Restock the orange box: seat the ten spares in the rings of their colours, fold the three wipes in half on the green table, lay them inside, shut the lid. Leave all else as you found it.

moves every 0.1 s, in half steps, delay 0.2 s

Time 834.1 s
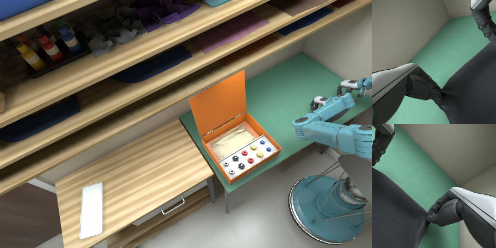C556 R704781463500600499453501588000t516541625i521554626m504552626e767737391 L661781439500600498548499412000t513461626i520447626m503447628e610727378

R502498501
hold
R500500500
hold
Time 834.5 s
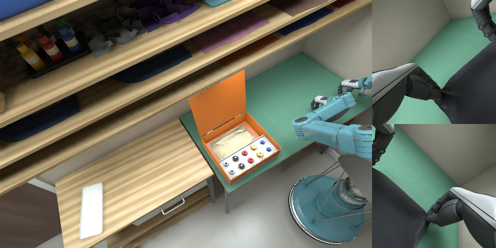C556 R704779463500600499453501588000t516541625i521554626m504552626e767737391 L661779439500600498548499412000t513461626i520447626m503447628e610726378

hold
R502490496 L502490496503500499500
R503480490502500501500 L503478490
R503466486502502501500 L502464487502502501500e488490505
R502456483 L500456487502502501500e485486508
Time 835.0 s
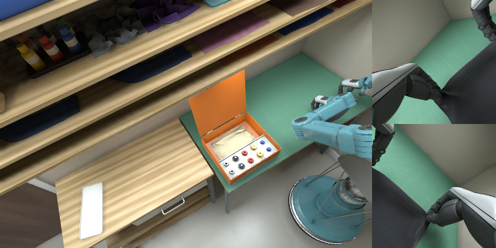C556 R704777462500600500453500588000t516541625i521554626m504552626e768737391 L661777438500600500548499412000t513461626i520447626m503447628e610726378

R498450486500504500500 L496450489502504501500
R495450488500504500500 L493450492500504500500
R489450490500504500500 L486448497500506500500
R487450491500506500500 L482450500500506500500
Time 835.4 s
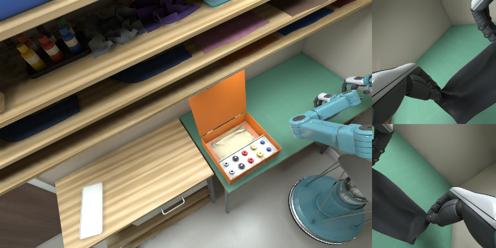C556 R704769459500600500455500589000t516541625i521554626m504552626e769736391 L661768436500600501546501411000t513461626i520447626m503447628e607724379

R485450490500508500500 L479452503500506500500
R483450489500508500500 L479452503500508500500
R481452489500510500500 L474452503500510500500
R480452486500510500500 L474454503498510499500e467472504
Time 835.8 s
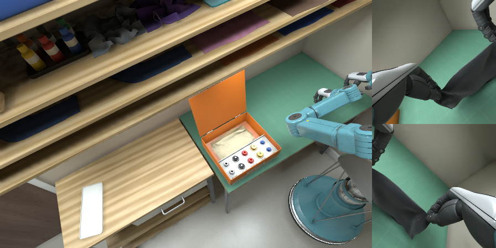C556 R701758457500600500459499591000t516541625i521554626m504551626e766736393 L657758436500600501542501409000t513461626i520447626m503447628e602721380

R480454486500510500500 L473454505500510500500e467470504
R478454485500510500500 L474454503499512502500
R478454485498512499500 L472454502499512502500
R478454485498512499500 L471454504500512500500
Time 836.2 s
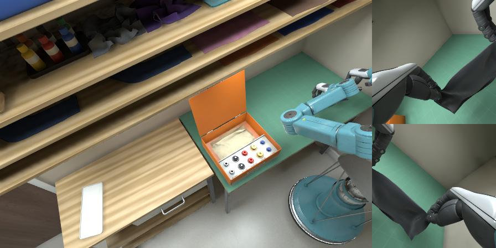C556 R697747454500600501466499594000t516541625i521554626m504551626e759735397 L651747437500600501533501406000t513461626i520447626m503447628e594714381

R478454485500512500500 L473456505500512500500
R479456483500512500500e475480528 L475456506500512500500
R483460485500512500500e485472535 L476460504500510500500
R486466488500510500500e492472534 L480466504498510499500
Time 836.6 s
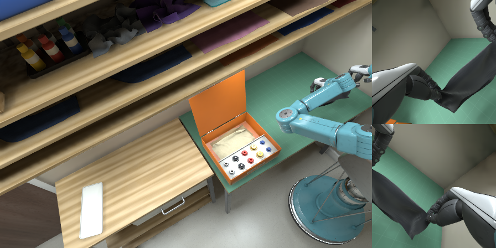C556 R693738451500600500474499597000t516541625i521554626m504551626e753733400 L646738437500600501526501403000t513461626i520447626m503447628e590710380

R487474491500506500500e493478528 L485474504498508499500
R492482494500504500500e495482520 L487482503500504500500
R495490496 L495490502
hold
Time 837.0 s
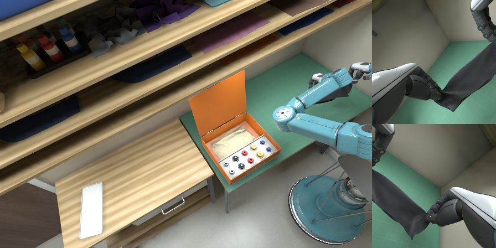C556 R690732449500600501480499598000t516541625i521554626m504551626e751727408 L641732438500600500520500402000t513461626i520447626m503447628e585705379

R500500500 L500500500
hold
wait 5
B500503501
B500510504
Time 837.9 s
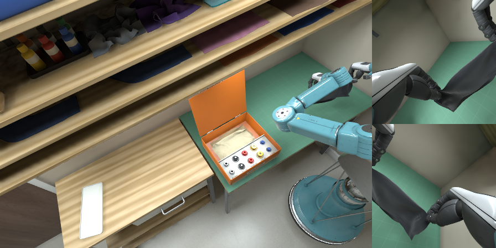C556 R689731448500600501481499598000t516541625i521554626m504551626e750727408 L641731438500600501520500402000t513461626i520447626m503447628e585705379

B500520509
B499530513
B499539516
B499547519
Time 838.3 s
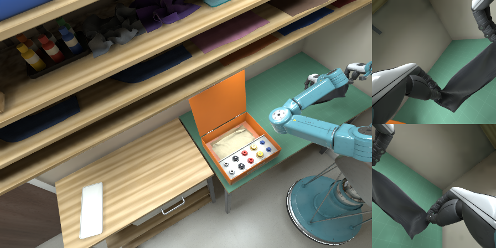C556 R682731447499600500479499598000t516541625i521554626m504551626e745727408 L634731436500600500522500402000t513461626i520447626m503447628e580705377

B499553522
B498559525
B497563527
B497566528
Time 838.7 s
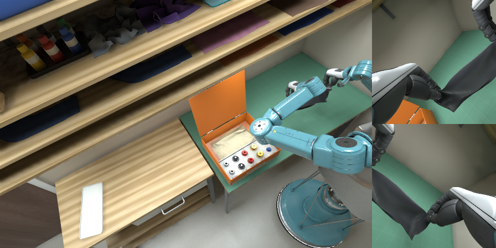C556 R649731440500600500472500596000t516541625i521554626m504551626e713727405 L602731425500600500529500404000t513461626i520447626m503447628e551705361

B498567528
B498567529
B498566528
B498564527
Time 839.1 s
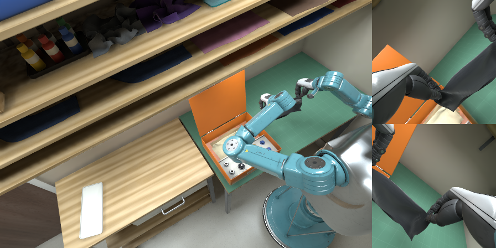C556 R611731427500600500463500593000t516541625i521554626m504551626e678727398 L565731409500600501537500407000t513461626i520447626m503447628e520705341

B498560525
B498555523
B498548521
B499541518
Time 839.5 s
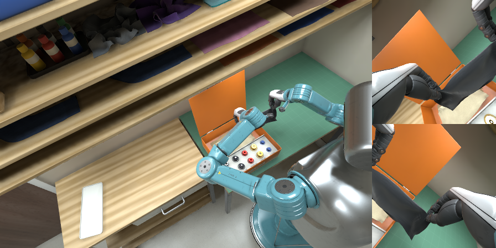C556 R581731415500600500457499590000t516541625i521554626m504551626e654727392 L537731393500600501543500410000t513461626i520447626m503447628e499705325

B499533514
B500524510
B500514506
hold
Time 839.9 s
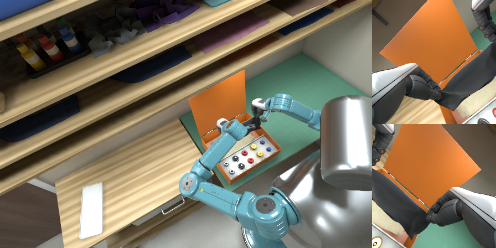C556 R559731404500600501452499588000t516541625i521554626m504551626e629727384 L516731380500600501548500412000t513461626i520447626m503447628e480705307

hold
hold
hold
hold
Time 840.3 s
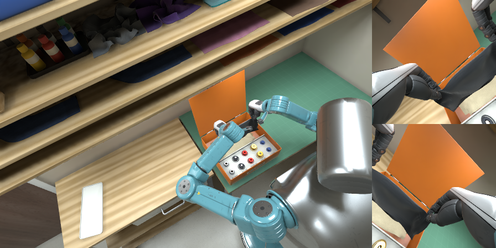C556 R558731404500600500452499588000t516541625i521554626m504551626e628727384 L515731380500600501548500412000t513461626i520447626m503447628e479705306

hold
hold
hold
R498506504 L498508504
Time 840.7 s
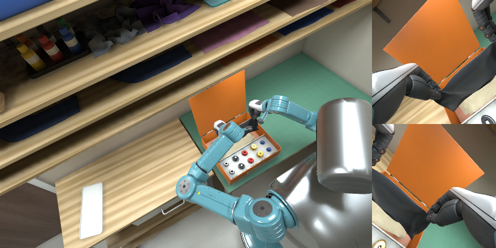C556 R558731404500600500452499588000t516541625i521554626m504551626e628727384 L515731379500600501548500412000t513461626i520447626m503447628e479705306

R496514509 L496516509
R495524515 L496524513
R494532517 L495532515
R494538513 L495538511
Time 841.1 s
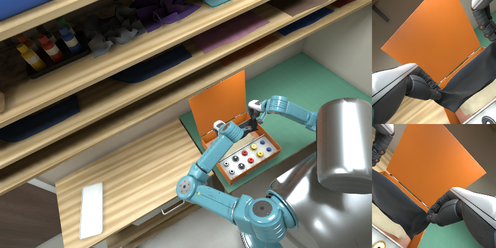C556 R557733405499600500452499588000t516541625i521554626m504551626e628727383 L514733381500600501548500412000t513461626i520447626m503447628e479706306

R496540509 L496540507
R497540505500500500500 L498538504
R498540504 L499540502
R499538502 L499540502
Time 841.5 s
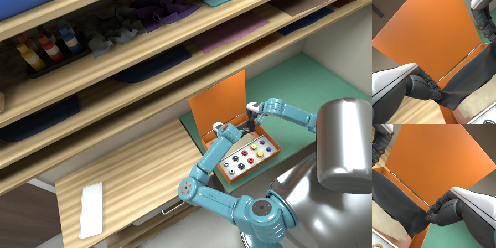C556 R556741408500600500452500588000t516541625i521554626m504551626e631729382 L514741383500600500548500412000t513461626i520447626m503447628e480709305

R500540500 L500540500
R502540496 L502538496
R503540495 L503538495
R504538491 L504538491
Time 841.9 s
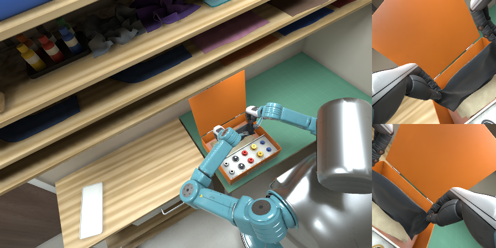C556 R556750408500600500452500588000t516541625i521554626m504551626e634732379 L514750383500600500548500412000t513461626i520447626m503447628e482713302

R507538490 L505538489e503510490
R507532490 L505534489
R504528491 L504528491
R503522495 L503522495
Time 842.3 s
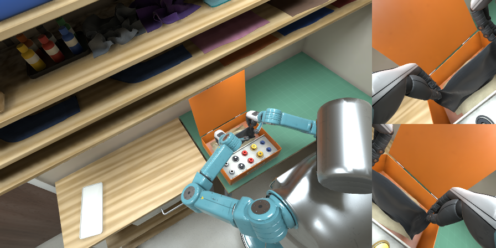C556 R557758406500600500452500588000t516541625i521554626m504551626e638735375 L515758381500600501548501412000t513461626i520447626m503447628e482716300

R502516496 L502516496
R501508498
hold
L500500500
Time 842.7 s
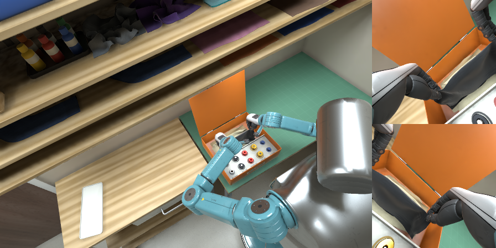C556 R558762405500600500452500588000t516541625i521554626m504551626e639736374 L515761380500600501548500412000t513461626i520447626m503447628e483717299

hold
hold
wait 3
R499506502 L498504504
R497512505 L496510509499502502500
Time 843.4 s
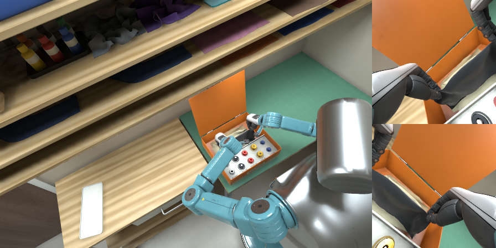C556 R558762405500600500452500588000t516541625i521554626m504551626e639736374 L515762380500600501548500412000t513461626i520447626m503447628e483717299

R496518509502500501500 L493516514501502503500
R494522513504500502500 L490518520
R493524514505502503500 L489522519504500502500
R490524515505502503500 L489522519505500503500
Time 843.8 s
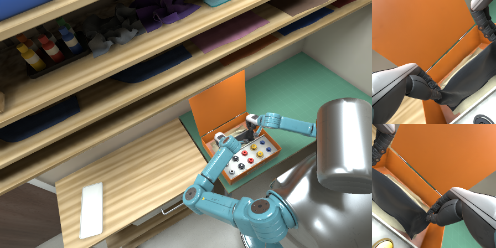C556 R557765407499600501452498588000t516541625i521554626m504551626e639737374 L514764383499600501548501412000t513461626i520447626m503447628e484718300

R490524515505500503500 L489524517505500503500
R489522517505500503500e503498504 L489524517505500503500
R489522517505500504500 L489524517505500503500
R490522520505500504500 L491522518505500503500
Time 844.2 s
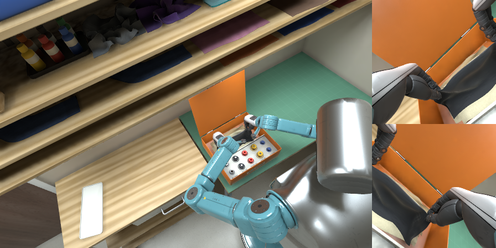C556 R555769410498600505453495588000t516541625i521554626m504551626e639737373 L512769386497600504548505412000t513461626i520447626m503447628e485719300

R491522518505500503500 L491522518505500503500
R489522517505500503500 L489524517505500503500
R490522515505500503500 L489524517505500503500
R490522515505500503500 L489524517505500503500
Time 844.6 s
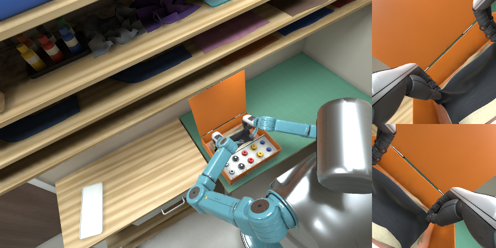C556 R553774414496600508453491588000t516541625i521554626m504551626e639737373 L509773390495600507547509412000t513461626i520447626m503447628e487720301

R490524515 L492524516505500503500
R492524516504500502500 L491526513505500503500
R494522513504500502500 L491524513
R496518509504500502500 L495520511e505500507
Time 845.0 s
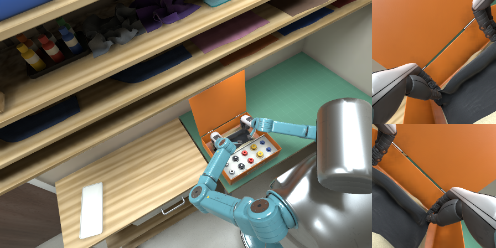C556 R551779417494599511453488587000t516541625i521554626m504551626e637737373 L507779394494599511547513413000t513461626i520447626m503447628e489722302

R496514507 L496514507502500501500
R497510505502500501500 L496510505504500502500
R498506504 L498506504
hold
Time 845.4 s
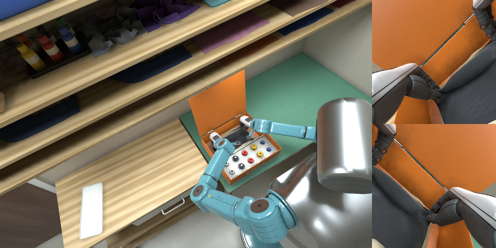C556 R550783419493599513453485587000t516541625i521554626m504551626e636737372 L506783396493599513547515413000t513461626i520448626m503447628e491723303

hold
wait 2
R499502502503500504500t500515495 L500500500502500501500t503480493
Rt500509496i500494497m500499498 L500500500504500502500t502487496i500508497m501504497
R499502502504500502500t499497499i500504499m500507500 Lt502500498i501494500m501495498
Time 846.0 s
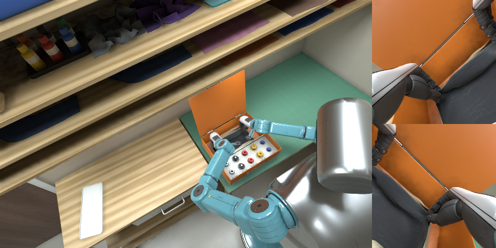C556 R549783420492599514453484587000t516541625i521554626m504551626e636737372 L506783396492599514547516413000t514461626i520448626m503447627e491723303

Rt499489500i500510500m500512500 Lt501509498i501489499m500489498
Rt499487500i500510500m500512500 Lt501511498i500485500m500489498
Lt501511499i500491499
Rt500496500m500503500 Lt500505500i500497500m500497500
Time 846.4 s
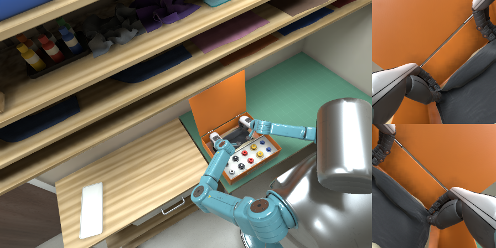C556 R549783420491598516453482587014t515533624i521562626m504562625e636738371 L506783396492599515547517413014t515467624i521438626m504438625e491724302

Lt500501501
hold
L497500501t500499500
Lm500498501
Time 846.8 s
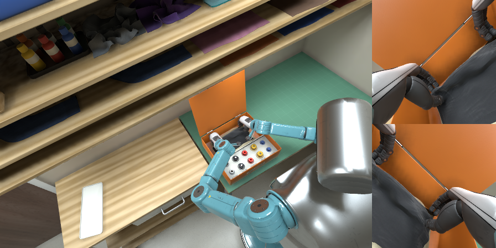C556 R549783420491598516453482587021t515529624i521565626m504565625e636738371 L506783396492599515547517413021t515472625i521435626m504436625e491724302

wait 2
R499496502 L499494502
R499488502 L498488504502500501500
R499480502502498501500 L498480504m500499500
R499474502 L498474504502498501500
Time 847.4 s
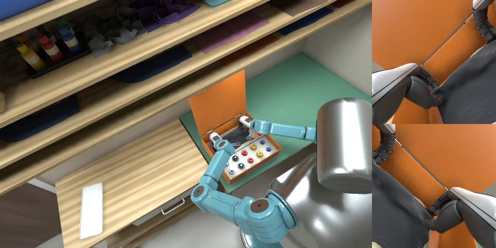C556 R549783420491598516453482587021t515529624i521565626m504565625e636737371 L506783396492599515547517413021t515471624i521435626m504435626e491724302

R499472502498500499500 L499470502498498499500
R500470500495500497500 L500468500495498497500
R504472497493500496500 L502470496493500496500m500499500
R505472494493500496500 L506474492492500494500
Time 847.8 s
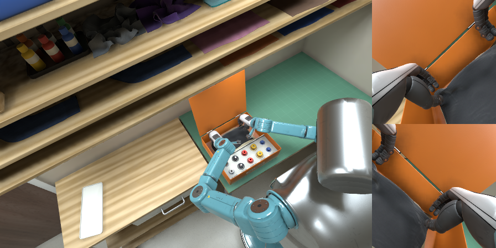C556 R549777420491598515453482586021t515529624i521565626m504565625e636736373 L505777397491598515548517414021t515471624i521435626m504435626e489722303

R507474490492500494500 L508476488492498494500m500501500
R508476488491498496500 L509476487493498496500
R507480490493498496500e505492513 L507480486495500497500e490486502
R509484491495500497500 L506484487495500497500
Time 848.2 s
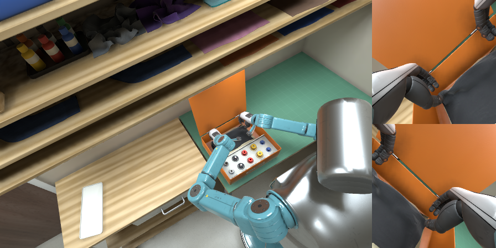C556 R550772419494599511452488587021t515529624i521565626m504565625e636736375 L507772395495599511549512413021t515471624i521435626m504434626e488720303

R506488492 L505488489
R505492494496500498500 L505492494496500498500
L504496497
hold
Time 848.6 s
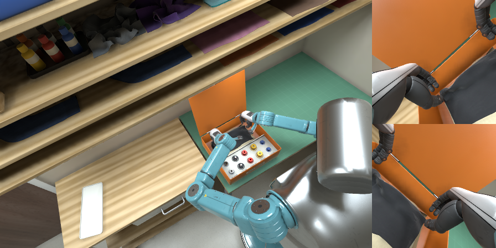C556 R552769417496600507452492587021t515529624i521565626m504565625e637734376 L508768392496600507549508413021t515471624i521435626m504435626e486718303

L500500500
hold
hold
R502486496502502501500 L504482493501498498500t500506500i500495500m500495500
R504470491 L505462485503496495500t500511500i500489500m500489500
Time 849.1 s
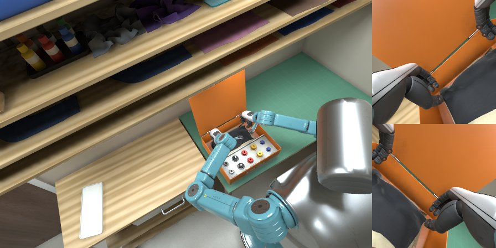C556 R552768416496600505451494587021t515529624i521565626m504565625e637734376 L508768392497600506549507413021t515471624i521435626m504435626e486718303

R511452487504500502500 L507436477503496488500t500512500i500488500m500488500
R514440485504500500500 L505424471505494485500
R520434483506502501500 L501426471508492479500
R527438486509502504500 L493438470509490473500e468480460
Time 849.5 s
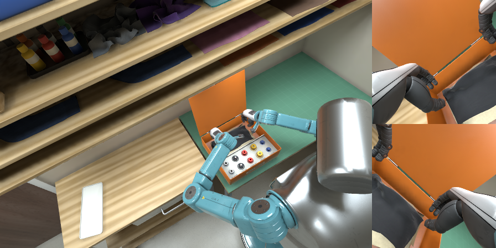C556 R554759414496600508452491587021t515529624i521565626m504565625e638734377 L510756388503600509552506415044t515483624i521423626m504423626e482715300

R540448495513504506500 L483452467510488467500e467480448
R554460504516506508500 L476458468510488465500
R563470513516506508500 L469466467510488465500
R565476518514504507500e572490502 L463468466512486466500
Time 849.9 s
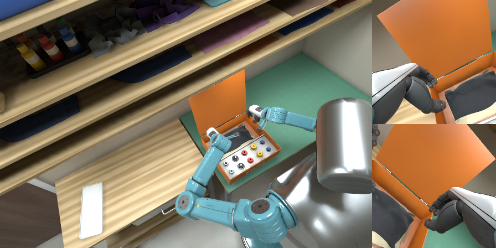C556 R562748413491598517455481587021t515529624i521565626m504565625e645734378 L508745381524596517560500420047t515484624i521422626m504422626e476712289

R565480521513504506500 L460470467512486466500
R565484521513504506500 L458470468512488466500
R568490520515504505500 L457470470511488468500
R568494520517506506500 L455468473511486468500
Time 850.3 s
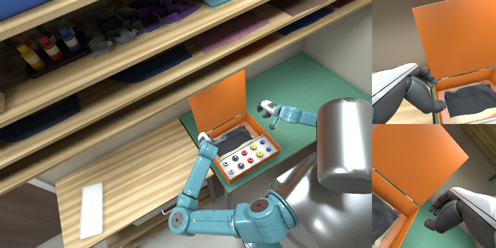C556 R574743417487596526459471586021t515529624i521565626m504565625e656732378 L501739376542587527565492425047t515484624i521422626m504422626e472708278

R568496520514506507500 L454468475512486466500
R568498520514506507500 L452470474512488466500
R570498521515506505500e580464482 L451470474510488465500
R569498523515506505500e576458482 L448470474510486465500
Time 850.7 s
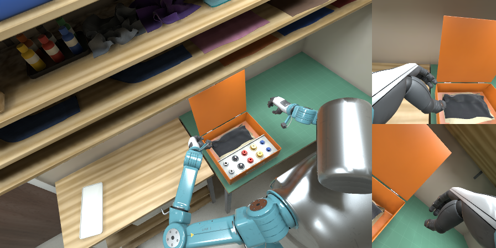C556 R588742422484592537463460584021t515529624i521565626m504565625e673729374 L493731370558571539569482430047t515484624i521422626m504422626e469702264

R569500523515506505500e571454477 L447470476512486466500
R567500522515506505500 L445472475511488468500
R559500520513504504500 L449476477510490471500
R549500518509504504500 L455480482508490475500
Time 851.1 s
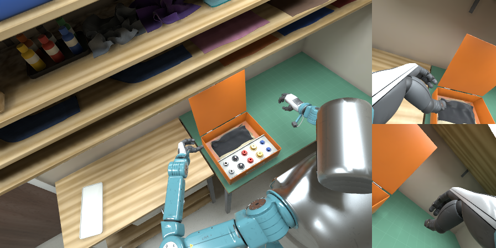C556 R603741426482586547469449580021t515529624i521565626m504565625e689720370 L482724365569552550570470435047t515484624i521422626m504422626e469693253

R538502514507504504500 L466484488507492481500
R527502509 L475488492505494485500
R513502504504502500500 L487494496
R504500502
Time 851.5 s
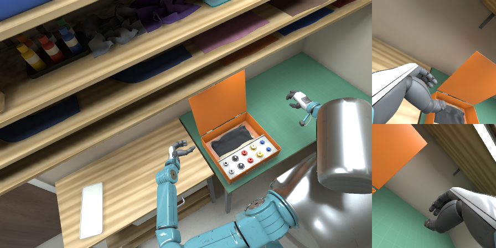C556 R613741430481582554472443577021t515529624i521565626m504565625e700711365 L473719362573536558568462437047t515484624i521422626m504422626e469688247

R500500500500500500500
hold
hold
R500506500e497516492 L500506500
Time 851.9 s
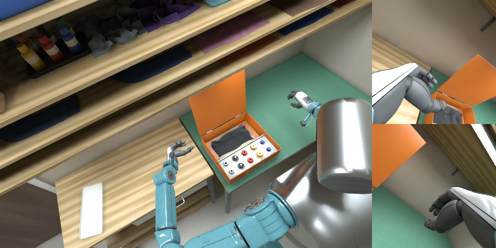C556 R613741430481582554473442577021t515529624i521565626m504565625e700711365 L472719362574535558568461437047t515484624i521422626m504422626e469688247

R500520500e489556468 L500520500e500520500
R500538500e478596445 L499536502e500540500
R499548502e468614433 L501550503e499552502
R499552502e460614431 L500554500e500552500
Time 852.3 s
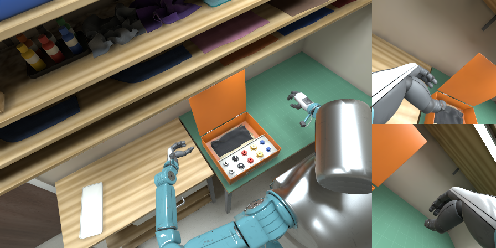C556 R613746430481582554472443577021t515529624i521565626m504565625e698722359 L472723362573535558568461437047t515484624i521422626m504422626e469692247

R500548500e456604436 L500548500e500548500
R501538498e456594445 L501538498e498540499
R503522499e456576454 L501520498e499528497
R502506501e466546470 Le499514497
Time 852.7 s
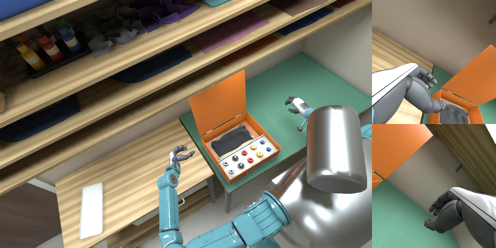C556 R613755430481582554472443577021t515529624i521565626m504565625e692739348 L472733362574535558568461437047t515484624i521422626m504422626e469700248

Re483516485
hold
R500502500
hold
